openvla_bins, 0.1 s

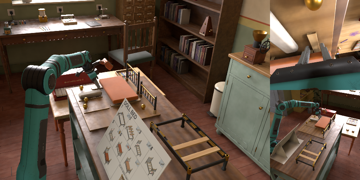R -256 -34 1769, 31 74 59, -41 -46 79, 35. Base. Camera 889, 3 -87 -49

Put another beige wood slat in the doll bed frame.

129 130 130 128 128 128 81 128 128 128
